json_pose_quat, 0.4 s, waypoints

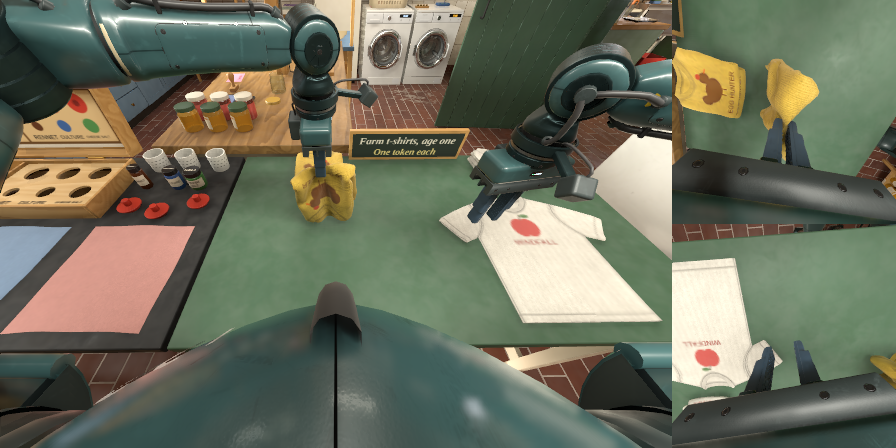R 379 -268 160, 1 1 -100, -18 98 1, 28. L 484 31 181, 10 0 -99, -99 -2 -10, 7. Base. Head 0 50. Camera 106 0 456, 64 0 -77, 0 -100 0
{"right": {"position": [0.379, -0.268, 0.160], "rotation": [0.003, -0.088, 0.996, 0.004], "gripper": 0.028}, "left": {"position": [0.484, 0.031, 0.181], "rotation": [0.034, -0.714, 0.698, -0.038], "gripper": 0.007}, "base": [0.000, 0.000, 0.000], "head": [-0.001, 0.872]}

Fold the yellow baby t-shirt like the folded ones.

{"left": {"position": [0.513, 0.035, 0.224], "rotation": [0.008, -0.715, 0.699, -0.011], "gripper": 0.006}}
